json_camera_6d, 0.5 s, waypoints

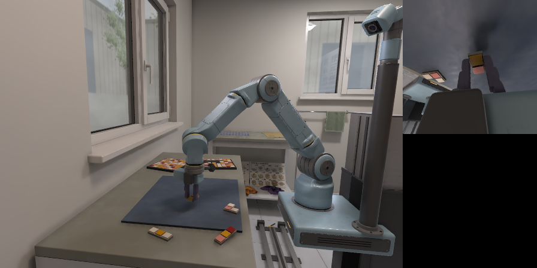R -26 220 786, -1 99 15, -86 -9 51, 23. Base. Camera 386, 1 -99 -15
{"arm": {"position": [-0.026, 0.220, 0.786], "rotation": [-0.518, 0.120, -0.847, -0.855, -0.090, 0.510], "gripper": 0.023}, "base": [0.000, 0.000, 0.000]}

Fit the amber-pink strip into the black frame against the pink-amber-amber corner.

{"arm": {"position": [-0.007, 0.181, 0.968], "rotation": [-0.752, 0.096, -0.652, -0.659, -0.116, 0.743], "gripper": 0.018}, "base": [0.000, 0.000, 0.000]}
